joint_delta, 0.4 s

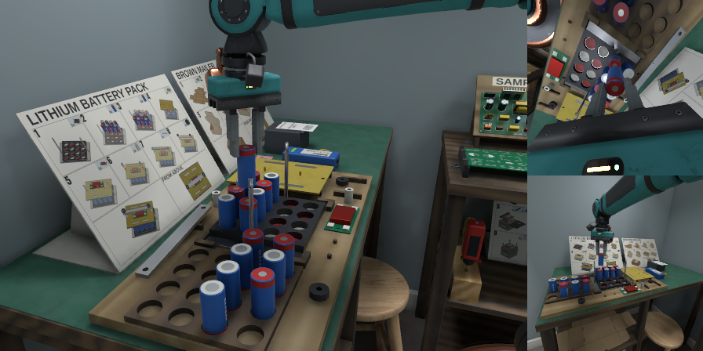R joints -12 -3 99 1 83 50, 618 124 993, 0 1 -100, 61 79 1, 31. Camera 289 711 1217, 42 -83 -38, -90 -45 -1

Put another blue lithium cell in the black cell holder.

R606461560496479394493
